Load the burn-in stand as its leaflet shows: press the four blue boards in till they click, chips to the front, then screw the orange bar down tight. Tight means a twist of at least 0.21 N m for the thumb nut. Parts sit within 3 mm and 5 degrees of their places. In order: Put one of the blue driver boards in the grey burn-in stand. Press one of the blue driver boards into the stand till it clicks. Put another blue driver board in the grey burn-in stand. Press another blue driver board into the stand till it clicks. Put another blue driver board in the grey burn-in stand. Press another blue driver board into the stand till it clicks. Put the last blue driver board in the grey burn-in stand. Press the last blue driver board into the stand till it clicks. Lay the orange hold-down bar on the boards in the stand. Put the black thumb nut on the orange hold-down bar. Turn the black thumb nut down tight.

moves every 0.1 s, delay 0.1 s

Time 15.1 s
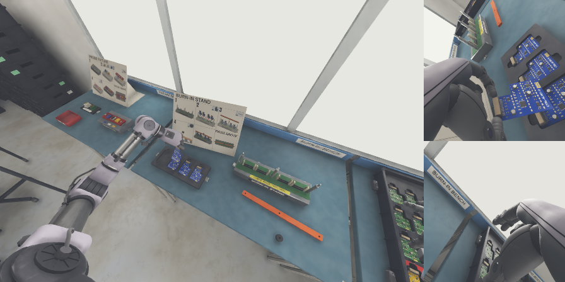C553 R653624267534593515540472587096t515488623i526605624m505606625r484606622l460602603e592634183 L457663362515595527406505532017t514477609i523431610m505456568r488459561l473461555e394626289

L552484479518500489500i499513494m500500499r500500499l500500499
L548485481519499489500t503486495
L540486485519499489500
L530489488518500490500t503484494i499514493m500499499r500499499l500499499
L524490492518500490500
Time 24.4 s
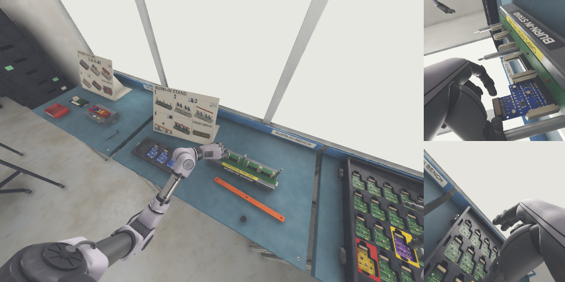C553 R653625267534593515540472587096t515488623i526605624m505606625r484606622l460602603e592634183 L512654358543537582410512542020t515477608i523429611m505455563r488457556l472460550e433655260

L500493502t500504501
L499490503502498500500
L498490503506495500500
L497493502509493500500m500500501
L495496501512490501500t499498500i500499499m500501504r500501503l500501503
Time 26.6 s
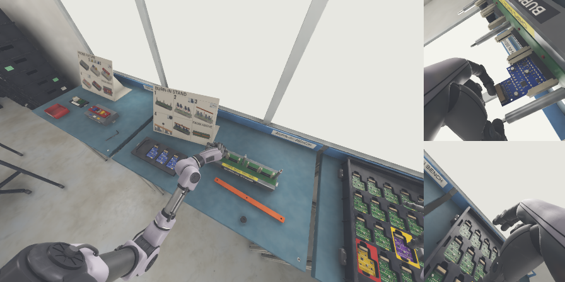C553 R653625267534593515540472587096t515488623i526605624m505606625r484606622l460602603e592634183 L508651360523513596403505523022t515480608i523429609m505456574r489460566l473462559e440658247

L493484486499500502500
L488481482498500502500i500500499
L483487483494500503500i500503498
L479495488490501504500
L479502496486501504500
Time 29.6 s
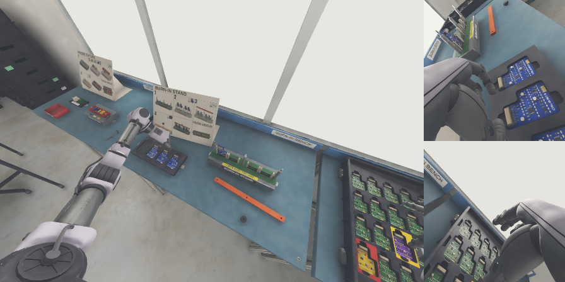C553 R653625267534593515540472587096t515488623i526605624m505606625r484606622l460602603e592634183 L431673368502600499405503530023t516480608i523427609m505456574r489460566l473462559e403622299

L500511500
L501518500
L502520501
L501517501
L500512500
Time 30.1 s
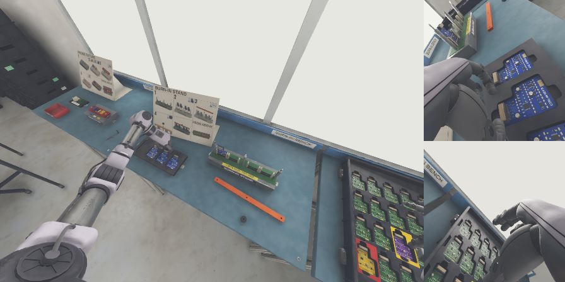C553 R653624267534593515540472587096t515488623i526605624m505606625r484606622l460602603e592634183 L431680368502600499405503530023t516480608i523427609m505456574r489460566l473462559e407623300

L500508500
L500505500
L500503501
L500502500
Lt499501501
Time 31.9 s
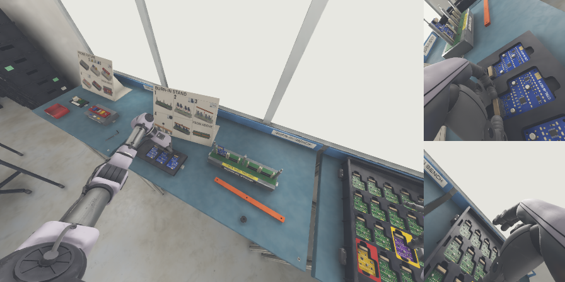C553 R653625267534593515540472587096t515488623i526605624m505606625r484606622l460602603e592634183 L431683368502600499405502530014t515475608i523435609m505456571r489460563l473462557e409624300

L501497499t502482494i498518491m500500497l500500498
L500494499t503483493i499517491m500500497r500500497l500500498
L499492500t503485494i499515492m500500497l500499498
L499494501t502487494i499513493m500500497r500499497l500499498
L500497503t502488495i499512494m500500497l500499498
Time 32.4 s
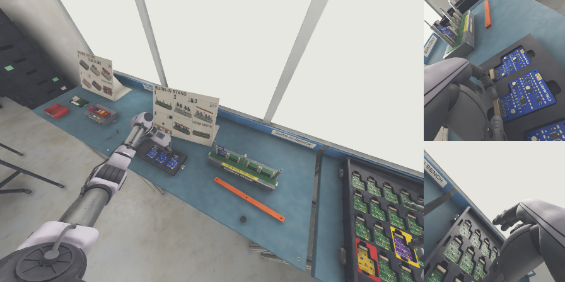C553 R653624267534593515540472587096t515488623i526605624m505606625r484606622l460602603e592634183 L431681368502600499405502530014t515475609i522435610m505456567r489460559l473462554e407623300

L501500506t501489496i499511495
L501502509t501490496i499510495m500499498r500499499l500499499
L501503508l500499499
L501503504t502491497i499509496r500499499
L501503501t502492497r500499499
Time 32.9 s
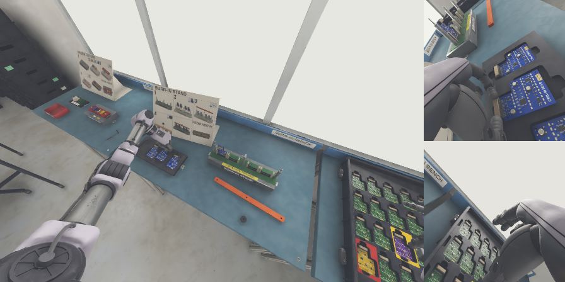C553 R653624267534593515540472587096t515488623i526605624m505606625r484606622l460602603e592634183 L431681371502600499405502530014t515475609i522435610m505455563r488458556l472460551e412621303

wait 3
Lt501496499i500505498
Lt499500500i500501500
Lt500501500i500499500
hold
Lt500502500i500499500
Lt500502500i500499500
Lt500506501i500495500
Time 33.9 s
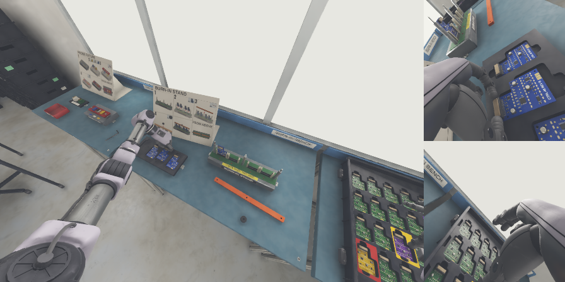C553 R653625267534593515540472587096t515488623i526605624m505606625r484606622l460602603e592634183 L431682371502600499405502530016t515476608i523434610m505455563r488457555l472460551e413621304

hold
Lt500502500i500496500m500501503r500501503l500501502
Lt500498500m500501507r500502506l500501504
L500501500500501500500m500502507r500503507l500501504
L500502500t500498500m500500506r500501506l500501505
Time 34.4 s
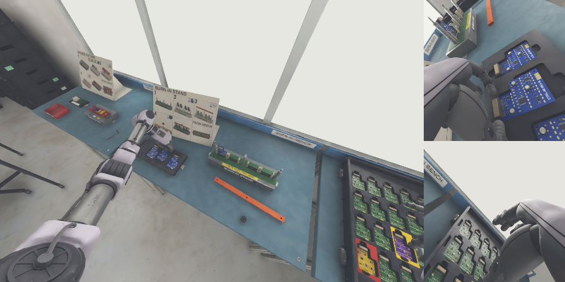C553 R653624267534593515540472587096t515488623i526605624m505606625r484606622l460602603e592634183 L432682371502600499405502530023t515481609i523428610m505456566r488459558l473461553e413621304

L500503500500501500500m500500505r500500504l500501504
L500502500r500500503l500501503
Ll500501502
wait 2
Lt500497500i499504500
Lt500495500i499506500
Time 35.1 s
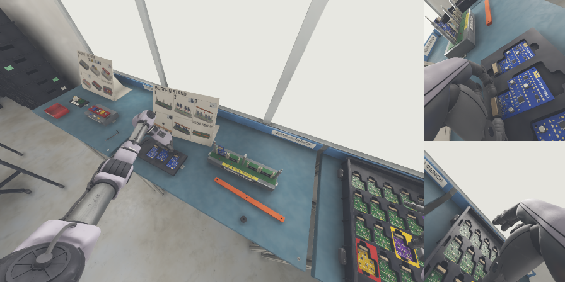C553 R653624267534593515540472587096t515488623i526605624m505606625r484606622l460602603e592634183 L431683371502600499405502531021t515479609i523428610m505457574r489460566l473463559e414621304

Li499506499
Lt501498499i500504498
Lt501497498i500505497m500500499r500500499l500499499
Lt501496498m500500498r500500498l500499498
hold
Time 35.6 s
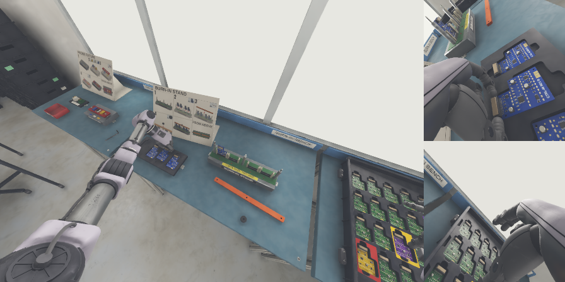C553 R653625267534593515540472587096t515488623i526605624m505606625r484606622l460602603e592634183 L431683371502600499405502531018t515478609i523432610m505457574r489460566l473463559e414621304

L500498500t501494498i500506498m500500498r500499498
L500495500
L500492500
L500487500t500492498i499508497m500500498r500500498l500500498
L500480500i499509497
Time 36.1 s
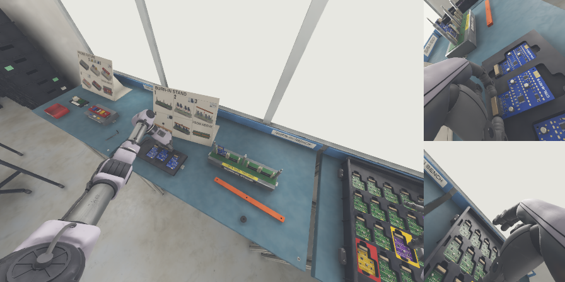C553 R653624267534593515540472587096t515488623i526605624m505606625r484606622l460602603e592634183 L432681371502600499405502531018t516477608i523432610m505457571r489459563l473462557e413621304

L505475498502500499500t501491497m500500498
L514473494505500497500t501490497i499510496
L526476488509500495500t501489496i499511495m500500499r500500499l500499499
L538480483513500493500
L547483480516500491500t502487496i499512494m500500498r500499499
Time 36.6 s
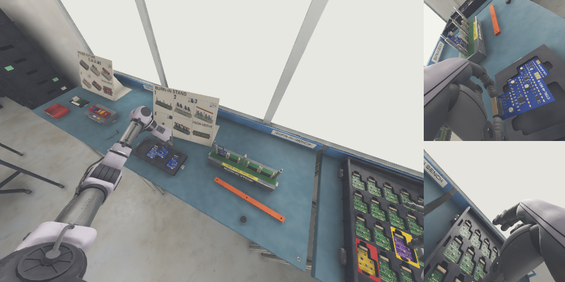C553 R653625267533593515540472587096t515488623i526605624m505606625r484606622l460602603e592634183 L437669369505600507405502531018t515477609i523432610m505457569r489459561l473462555e402622298

L551484478518500489500i499513494r500499499l500500499
L552484478518499489500t502486496i499514494m500499498r500499499
L552484478518500489500t502485495i499514493r500500499l500500499
L551484479518500489500
L546486481518500489500t502484494i499515492m500500499r500500498l500499499
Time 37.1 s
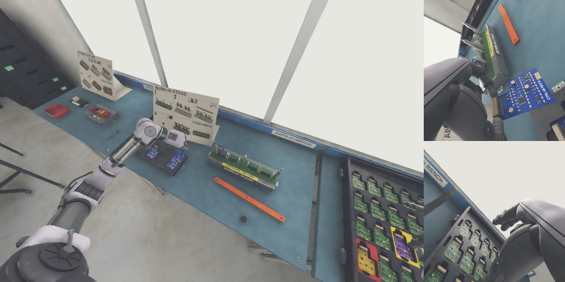C553 R653625267533593515540472587096t515488623i526605624m505606625r484606622l460602603e592634183 L463660360519591536406507533018t515477609i523432610m505456566r488458559l473461554e391627284

L539487484519500489500t503483494i499516492l500499499
L531488488519500490500m500500498r500499498l500499498
L524490491518499490500t503482493i499517491
L520491493518499490500t502481493
L520492493519500490500
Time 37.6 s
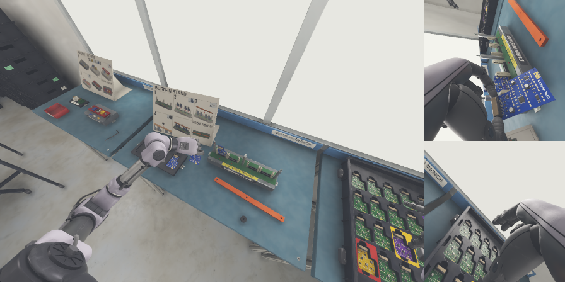C553 R653624267534593515540472587096t515488623i526605624m505606625r484606622l460602603e592634183 L481653354532573560407512535018t515477609i523432610m505456564r488458557l472460552e395638273

L519492494519500491500
L520491494519500490500
L519492494518500490500
L519492494518500491500
L519492494518499491500
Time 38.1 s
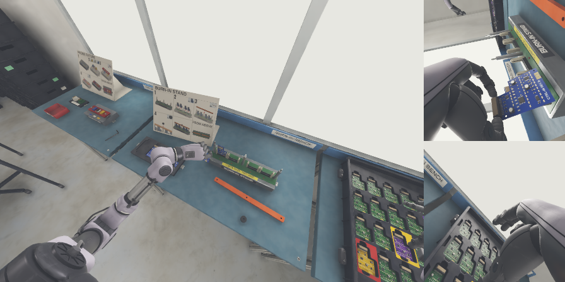C553 R653624267534593515540472587096t515488623i526605624m505606625r484606622l460602603e592634183 L493647351543540581410516540018t515477609i523432610m505456564r488457557l472460551e403648260

L520492495518500490500
L519493495517500491500
L515493497515500493500
L511495497510500495500
L506497499506500497500
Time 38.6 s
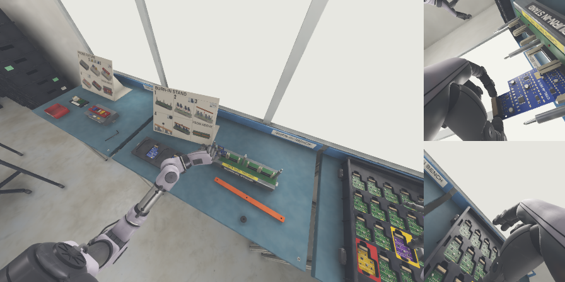C553 R653625267534593515540472587096t515488623i526605624m505606625r484606622l460602603e592634183 L501642349545509589412516544018t515477609i523432610m505456564r488457557l472460551e414654251

hold
hold
hold
B500496500
B501484499
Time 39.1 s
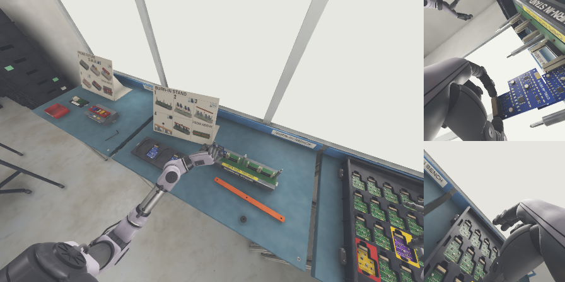C553 R653625267534593515540472587096t515488623i526605624m505606625r484606622l460602603e592634183 L504641349545501589412516545018t515477609i523432610m505456564r488457557l472460551e415654251

B502468498
B503457497
B504455498
B503465498
B501482499
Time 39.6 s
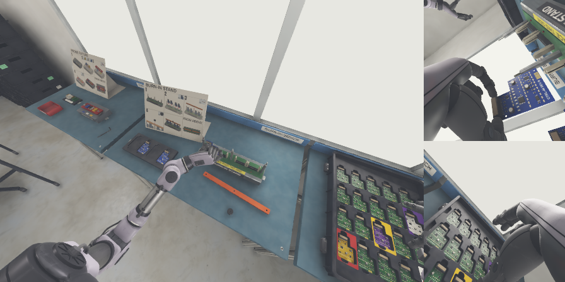C553 R654624266534593515540472587096t515488623i526605624m505606625r484606622l460602603e590634184 L504641348546501589412517545018t515477609i523432610m505456564r488457557l472460551e412654252

hold
hold
hold
hold
hold
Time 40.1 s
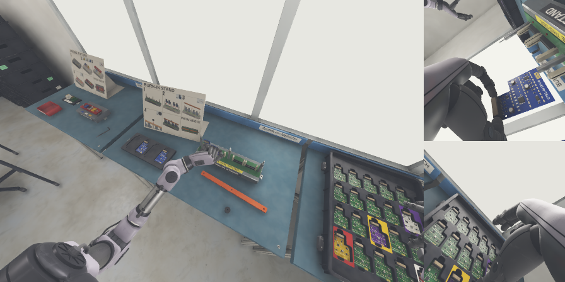C553 R653625267534593515540472587096t515488623i526605624m505606625r484606622l460602603e592634183 L504641349546501589412516545018t515477609i523432610m505456564r488457557l472460551e415654251

hold
hold
hold
L503500505
L505500510
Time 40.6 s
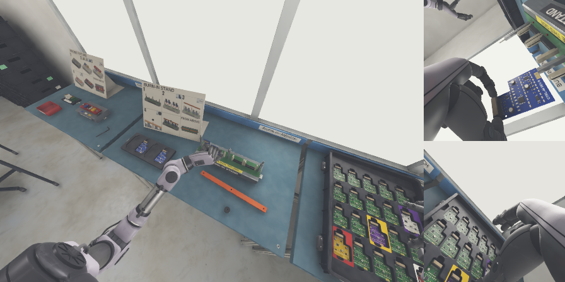C553 R653624267534593515540472587096t515488623i526605624m505606625r484606622l460602603e592634183 L504641349546501589412516545018t515477609i523432610m505456564r488457557l472460551e415654251

L508499517499500499500
L510500521498500499500
L510501521
L509502517499500500500
L505504510
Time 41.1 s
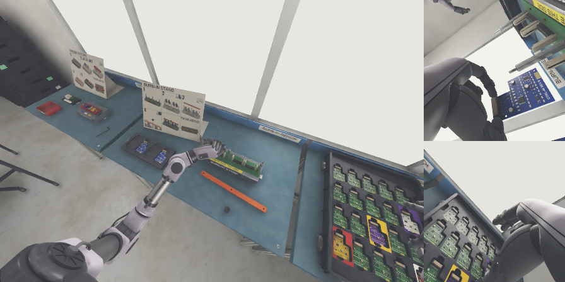C553 R653624267534593515540472587096t515488623i526605624m505606625r484606622l460602603e592634183 L508641358546502589412518545018t515477609i523432610m505456564r488457557l472460551e421654258

L502505504
L500504501
hold
hold
L500501500
L500502500
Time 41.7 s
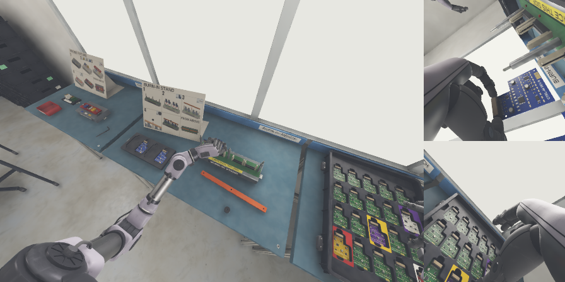C553 R653624267534593515540472587096t515488623i526605624m505606625r484606622l460602603e592634183 L509642360546502589412518544018t515477609i523432610m505456564r488457557l472460551e423654260

L500504500
L500504500
L500505500
L500505500
L500505500
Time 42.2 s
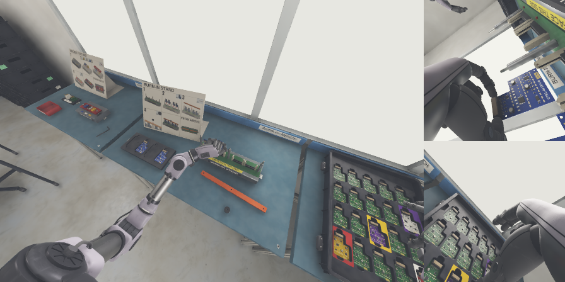C553 R653625267534593515540472587096t515488623i526605624m505606625r484606622l460602603e592634183 L509644360546502589412518544018t515477609i523432610m505456564r488457557l472460551e423654260

L500504500
hold
hold
hold
L499506500
L499512500
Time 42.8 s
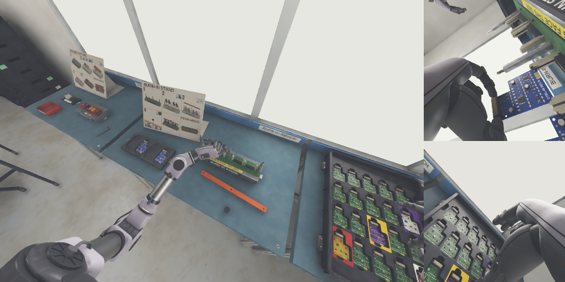C553 R653624267534593515540472587096t515488623i526605624m505606625r484606622l460602603e592634183 L509646360546502589412518544018t515477609i523432610m505456564r488457557l472460551e423654260

L500517500
L500517500
L500514500
L500509500
L500505500
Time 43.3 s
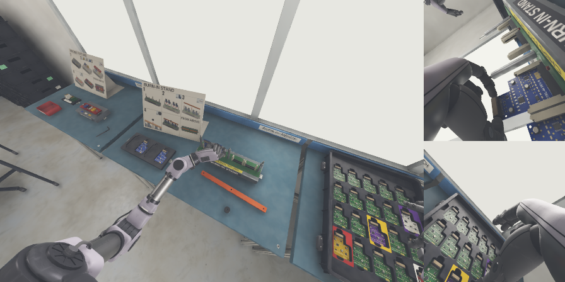C553 R653624267534593515540472587096t515488623i526605624m505606625r484606622l460602603e592634183 L509652360546502589412518544018t515477609i523432610m505456564r488457557l472460551e422654259

hold
Lt504481493i499517492m500499499r500500499l500500499
hold
Lt503486495i499513494
Lt501495498i500505498m500501500l500500501
Lt500501500i500500499m500501501r500500501l500500501
Li500499500
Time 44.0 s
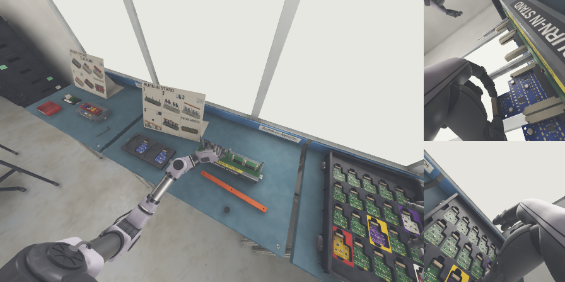C553 R653625267534593515540472587096t515488623i526605624m505606625r484606622l460602603e592634183 L509654360546502589412518545018t515477609i523432610m505455563r488457556l472460551e422654259

Lt500502500
Lt500502500i500497500m500500501r500500501l500500501
Li500497500m500501505r500502505l500501504
Lm500500506r500502506l501502505
L500499500t501500500m500500506r500502506l501502505
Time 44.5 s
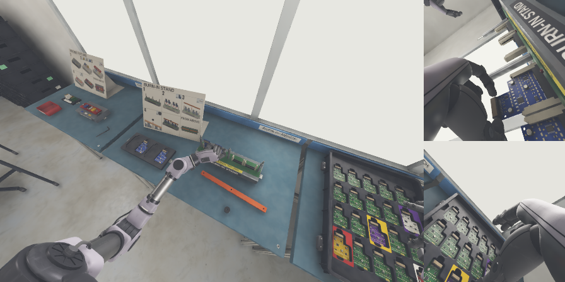C553 R653625267534593515540472587096t515488623i526605624m505606625r484606622l460602603e592634183 L509654360546502589412518544021t515479609i523429610m505456565r488458558l472460553e422654259

L500495500i500500499m500500505r500501504l500501504
L500490500499499500500m500500504r500500503
L498489501498495504500
L496492501498491508500m500500501
L494493501498487510500
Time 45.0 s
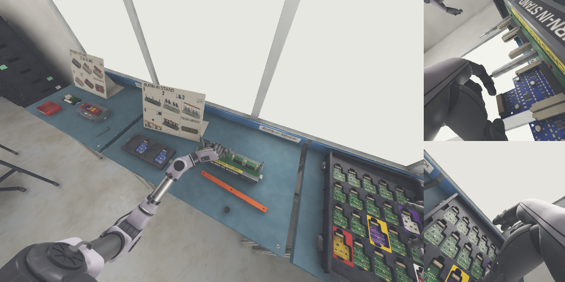C553 R653625267534593515540472587096t515488623i526605624m505606625r484606622l460602603e592634183 L509652360545503589412518544022t515479609i523429609m505456573r489460565l473462559e423654258

L492495502497485511500
L493499502497487509500
L496503501498491506500
L498508501
L499511500500498501500
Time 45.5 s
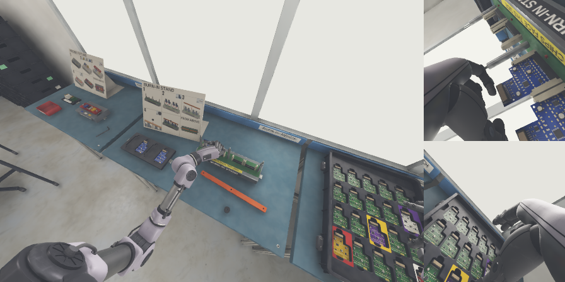C553 R653624267534593515540472587096t515488623i526605624m505606625r484606622l460602603e592634183 L505650361525513596403504524022t516479609i523429609m505456574r489460566l473462559e436657249

L499513500i500500501
L499514499
L499514499i500499502
hold
Li500498502
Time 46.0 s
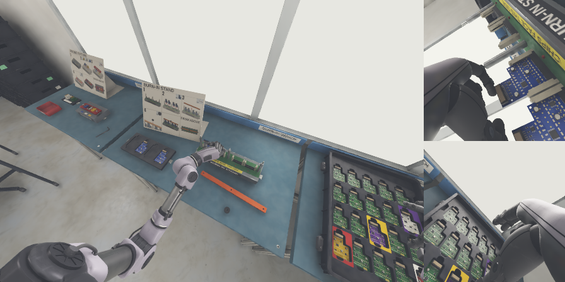C553 R653625267534593515540472587096t515488623i526605624m505606625r484606622l460602603e592634183 L505651361522512597403505522021t516479609i523430608m505456574r489460566l473462559e437657248

hold
L499513499t500501500i500496503
L499510499i500495503
L499505498
L497497495i500495502
L495489490i500495502
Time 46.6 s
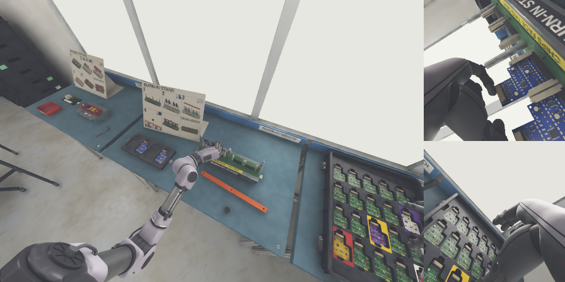C553 R653625267534593515540472587096t515488623i526605624m505606625r484606622l460602603e592634183 L504651361522514596403505522022t515480609i523428610m505456574r489460566l473462559e437657248

L490482484499500502500
L486483481497500502500i500501499
L482491485492500503500i500503498
L480499491487501504500
L479505499484501504500
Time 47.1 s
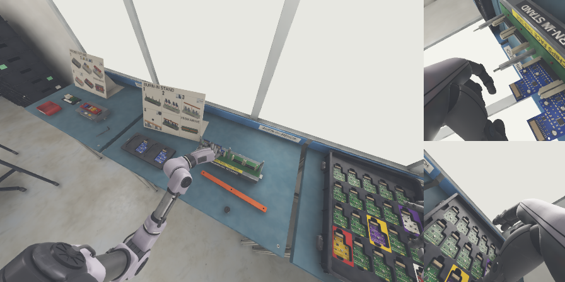C553 R653624267534593515540472587096t515488623i526605624m505606625r484606622l460602603e592634184 L498645353522523595402502522024t515480609i523426610m505456574r489460566l473462559e432658244

L479508503482501505500
L479509504481502505500
L479509504480502505500
L479509505481501505500
L479509505481501506500
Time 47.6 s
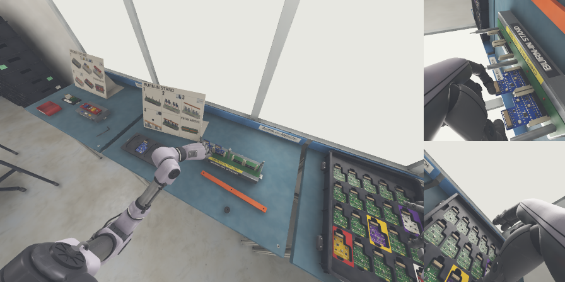C553 R653624267533593515540472587096t515488623i526605624m505606625r484606622l460602603e592634183 L487651354521554582403502524023t515480609i523427609m505456574r489460566l473462559e415653257

L479510505481502506500
L478510505480502506500
L477510506480501505500
L474512507480501505500
L467513510481502505500
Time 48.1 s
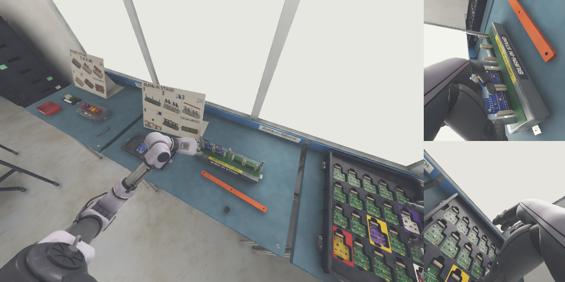C553 R653624267534593515540472587096t515488623i526605624m505606625r484606622l460602603e592634183 L475657355516580558403501525023t515480609i523427609m505456574r489460566l473462559e400641272

L459514513481502505500
L453515516482501505500
L450516518482501505500
L449516518481501505500
L449516518481501505500
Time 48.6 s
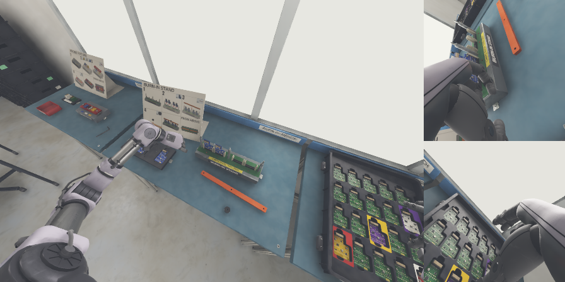C553 R653625267534593515540472587096t515488623i526605624m505606625r484606622l460602603e592634183 L452665362510595528404502528023t515480609i523427609m505456574r489460566l473462559e390626284

L452516517483501505500
L456516515484501505500
L467513511487501504500
L479508507491501503500
L490505503496501503500
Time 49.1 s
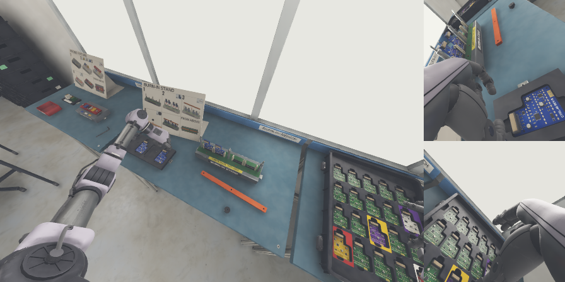C553 R653625267534593515540472587096t515488623i526605624m505606625r484606622l460602603e592634183 L431672368505600503404504528023t515480609i523427609m505456574r489460566l473462559e399622297

hold
L500501500
hold
L500501500
L500505500
L501511500
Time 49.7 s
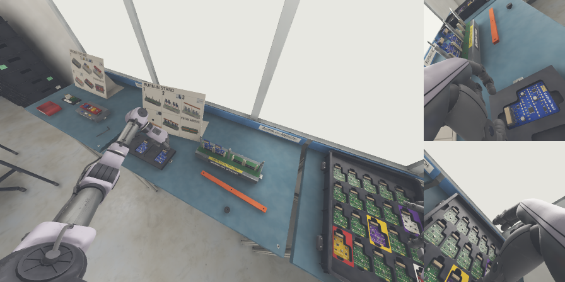C553 R653624267534593515540472587096t515488623i526605624m505606625r484606622l460602603e592634183 L429673368502600499404502529023t515480609i523427609m505456574r489460566l473462559e403621299

L501516500
L501520500
L500517500500501500500
L500512500
L500508501
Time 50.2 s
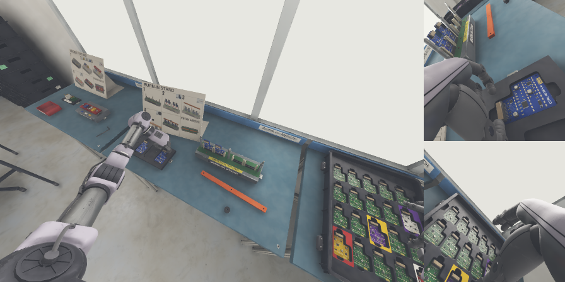C553 R653624267534593515540472587096t515488623i526605624m505606625r484606622l460602603e592634183 L429681368502600499404502529023t515480609i523427609m505456574r489460566l473462559e407623300

L500505500
L500503500
hold
hold
Lt499500500i500502500
Lt500496500i500505500
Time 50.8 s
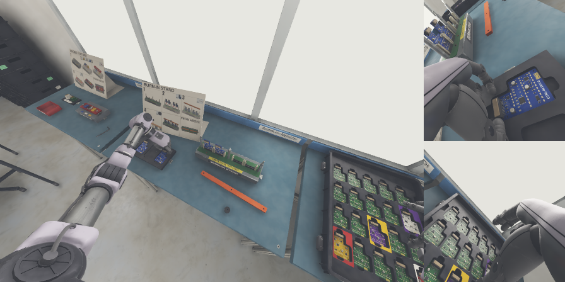C553 R653625267534593515540472587096t515488623i526605624m505606625r484606622l460602603e592634183 L429683368502600499405502530023t516480608i523427609m505456574r489460566l473462559e408623301

hold
Li500505500
Li500505500
Lt500498501
Lt500501501i500501500
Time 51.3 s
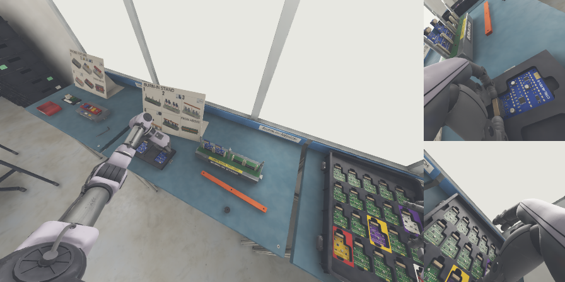C553 R653625267534593515540472587096t515488623i526605624m505606625r484606622l460602603e592634183 L429683368502600499405502530016t516476608i523434610m505456574r489460566l473462559e408623301

Lt500493498i499507496m500500499r500500499l500500499
Lt501484495i499515492m500500497r500500497l500500497
Lt502482494i499516491
Lm500500497r500500497l500500498
L500499499t502480493i498519491m500500497r500500497l500500498
L500496499t502482493i499518491m500500497l500500498
L500494499t502483493i499517491m500500497r500500497l500500498
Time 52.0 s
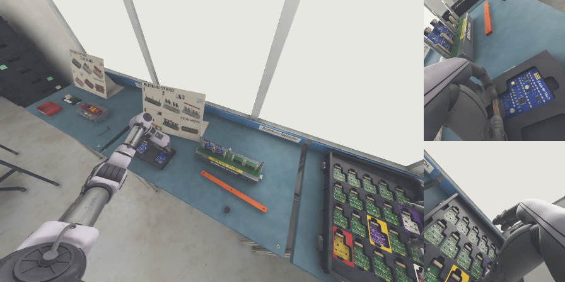C553 R653625267534593515540472587096t515488623i526605624m505606625r484606622l460602603e592634183 L429683368502600499405502530014t515475608i523435609m505456570r489460561l473462556e408623300

L500493500t503485494i499515492m500500497l500499498
L500494501t502487495i499513493m500500497r500499497l500499498
L501497503t502488495i499512494m500500497l500499498
L501499507t502489496i499511495r500499498
L501502509t502490496i499510495m500499498r500499499l500499499
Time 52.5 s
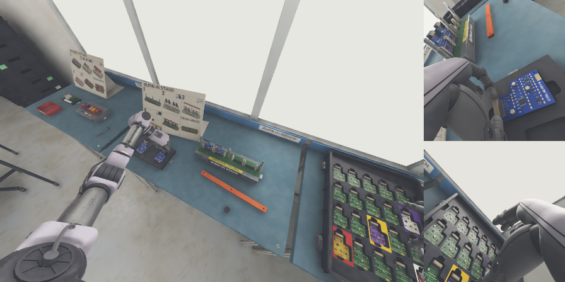C553 R653624267534593515540472587096t515488623i526605624m505606625r484606622l460602603e592634183 L429680369502600499405502530014t515475609i522435610m505456565r488459557l473461552e407622301

L501503507r500499499l500499499
L500504504t501491497i499509496r500499499
Lt501492497
hold
hold
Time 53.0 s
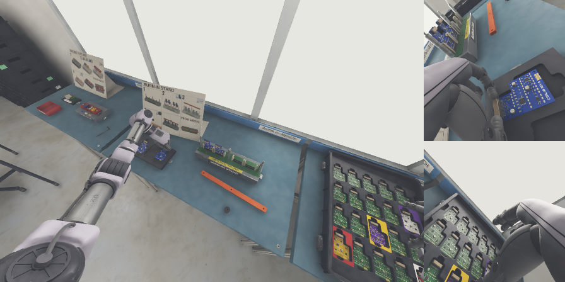C553 R653624267534593515540472587096t515488623i526605624m505606625r484606622l460602603e592634183 L429682372502600499405502530014t515475608i523435610m505455563r488457556l472460551e412620304

Lt501494498i499507497
Lt501498499i500502499
Lt500501500i500499500
hold
Lt500502500i500499500
Li500499500
Lt500504500i500497500
Lt500505501i501495500
Lt500503500m500500502r500501502l500501501
Lt500499500m500501506r500501505l500501504
Lm500502507r500503506l501502505
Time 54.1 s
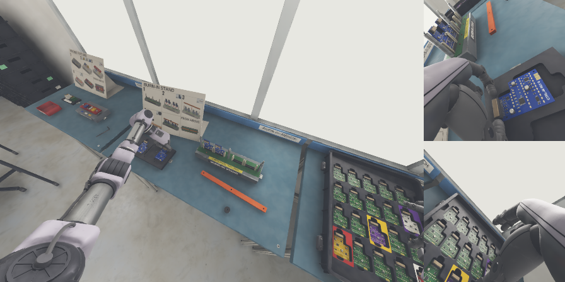C553 R653624267534593515540472587096t515488623i526605624m505606625r484606622l460602603e592634183 L429682371502600499405502530023t515481609i523429610m505455563r488458556l472460551e412620304

L500502500m500501507r500502506l500502505
L500504500500501500500m500500505r500501505l500501504
L501503500r500500504l500500503
Lm500500502l500500502
hold
